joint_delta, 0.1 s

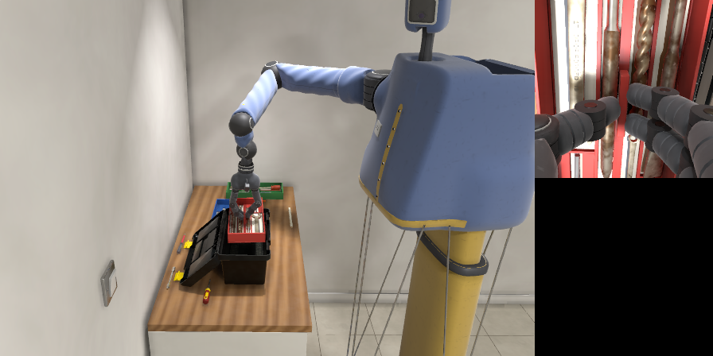R joints 87 60 -106 128 -74 -14 161, 558 -325 218, 4 2 -100, 100 -9 4, 2, tips 0 -14 176, 15 11 178, -15 10 177. Torso joints 907. Base. Camera 718 1294 1061, -14 -91 -39, -99 15 1

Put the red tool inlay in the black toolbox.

R500496504503497498536498t500523488i500480490m500482491 B500500500
